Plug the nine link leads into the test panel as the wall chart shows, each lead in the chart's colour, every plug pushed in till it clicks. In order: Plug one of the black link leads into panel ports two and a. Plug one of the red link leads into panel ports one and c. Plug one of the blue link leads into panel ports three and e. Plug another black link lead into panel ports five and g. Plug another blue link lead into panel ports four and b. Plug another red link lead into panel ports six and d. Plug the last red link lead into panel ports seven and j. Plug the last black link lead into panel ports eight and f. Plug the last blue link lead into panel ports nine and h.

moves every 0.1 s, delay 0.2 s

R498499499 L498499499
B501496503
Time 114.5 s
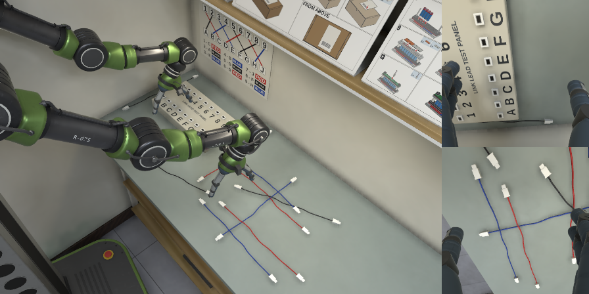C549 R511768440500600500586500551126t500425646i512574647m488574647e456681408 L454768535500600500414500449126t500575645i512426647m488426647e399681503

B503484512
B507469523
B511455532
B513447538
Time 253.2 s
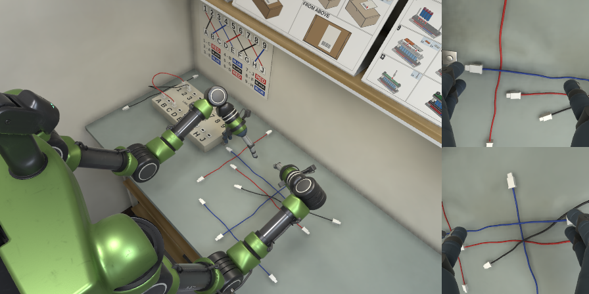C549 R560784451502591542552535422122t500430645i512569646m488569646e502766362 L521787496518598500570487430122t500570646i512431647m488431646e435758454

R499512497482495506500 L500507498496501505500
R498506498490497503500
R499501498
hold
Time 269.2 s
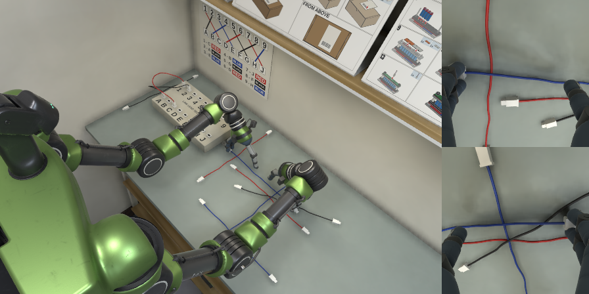C549 R557795451492599512556514418123t500430645i512570647m488569646e508757373 L522796493508599493569489428122t500570646i512432648m488431647e439753455

Li500502500
Li500501499
Ri500500499m500499501 Li500498498
Ri500499500 Li500496498
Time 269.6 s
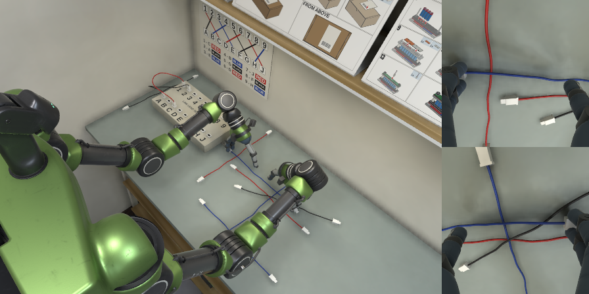C549 R557795451492599512556514418123t500430645i512570646m488570646e508757373 L522796493510599490568486428121t500570646i512434649m488431647e439753456

L499497499
L498492499
L497488502
L494485506
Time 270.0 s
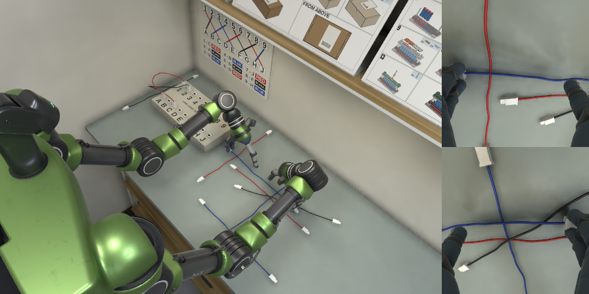C549 R557795451492599512556514418122t500430645i512569646m488569647e508757373 L522795493510599490568486428122t500570646i512432647m488431647e439753456

L494487508
L495491506
hold
hold
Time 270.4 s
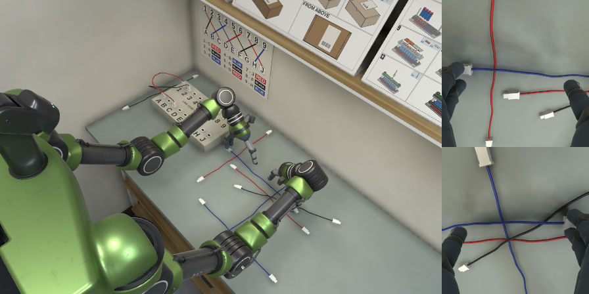C549 R557795451492599512556514418122t500430645i512569646m488569647e508757373 L521791495510599490568486428122t500570646i512431647m488431647e439752457

Ri500501501
hold
hold
hold
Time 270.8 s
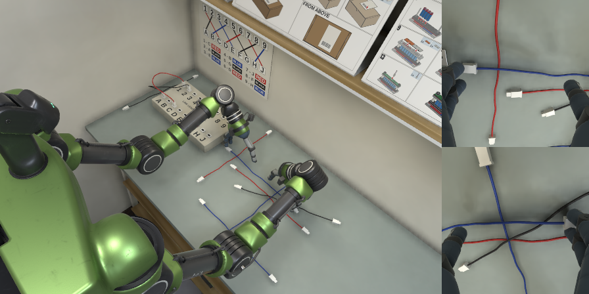C549 R557795451492599512556514418122t500430645i512569646m488569647e508757373 L521791496510599490568486428122t500570646i512431647m488431647e439752458

hold
Ri500500499m500499500 L502505494500501500500
L504511490500502500500
Ri500500499 L504514490
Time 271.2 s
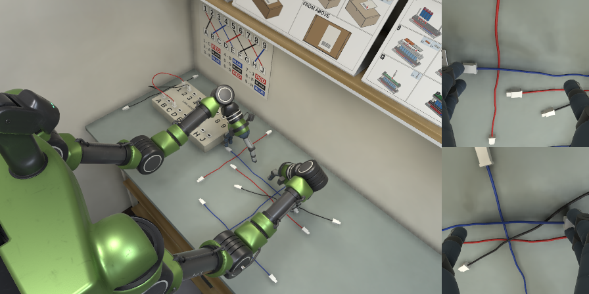C549 R557795451492599512556514418122t500430645i512569647m488569647e508757373 L521791496510599490568486428122t500570646i512431647m488431647e439752458

L502512494
L500508497
L500506498
L499505499
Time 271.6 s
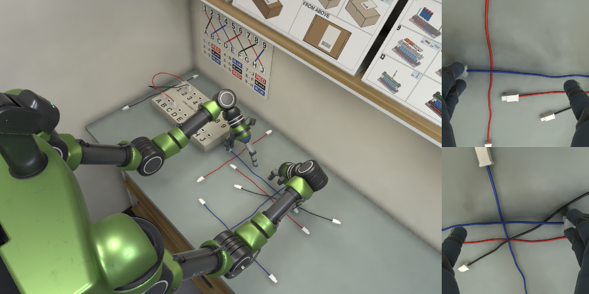C549 R557795451492599512556514418122t500430645i512569647m488569647e508757373 L522794493510599489567486427122t500570646i512431647m488431647e439753456

L499504499
hold
Rm500500499
Li500501501
